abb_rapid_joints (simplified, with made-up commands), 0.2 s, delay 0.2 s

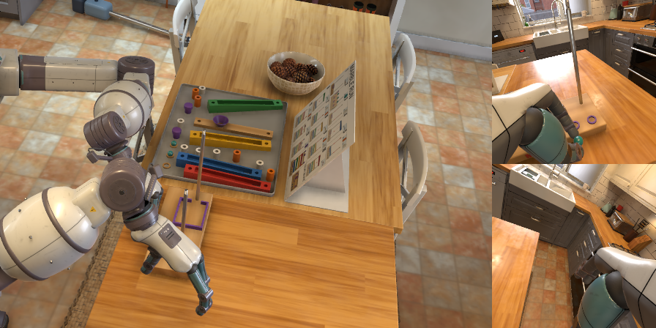R joints 142 66 -73 87 67 -98 43, 777 -554 288, 0 0 -100, 87 -50 0, 119, tips 21 -14 152, 30 130 154, 6 130 155. L joints 120 19 -73 116 55 -84 94, 651 -206 80, -5 -38 -92, -99 12 0, 2, tips 21 -42 153, 24 -74 155, 9 -56 82. Torso joints 289. Base. Camera 816 -1384 1345, 6 75 -65, 99 3 12
T_ROB_R: MoveAbsJ [142.4,65.5,-72.7,86.8,66.7,-97.6,43.4], v10, fine, tool0;
T_ROB_R: g_MoveTo 119.0;
T_ROB_R: Set_thumb [21.3,-13.6,151.9];
T_ROB_R: Set_index [29.9,129.6,153.6];
T_ROB_R: Set_middle [5.8,130.3,154.5];
T_ROB_L: MoveAbsJ [120.0,19.2,-73.2,116.0,54.8,-84.5,93.8], v10, fine, tool0;
T_ROB_L: g_MoveTo 2.4;
T_ROB_L: Set_thumb [21.2,-42.1,153.2];
T_ROB_L: Set_index [23.9,-74.2,154.7];
T_ROB_L: Set_middle [8.5,-55.6,81.7];
Set_torso [288.5];
Set_base [0.0,0.0,0.0];

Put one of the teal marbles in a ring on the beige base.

T_ROB_R: Set_thumb [21.2,-13.5,151.9];
T_ROB_L: MoveAbsJ [120.5,14.1,-74.5,109.4,49.1,-88.9,104.0], v150, fine, tool0;
T_ROB_L: g_MoveTo 0.2;
T_ROB_L: Set_thumb [22.2,-48.7,151.4];
T_ROB_L: Set_index [24.7,-68.5,153.1];
T_ROB_L: Set_middle [8.5,-55.6,81.6];
Set_base [0.0,0.2,0.0];
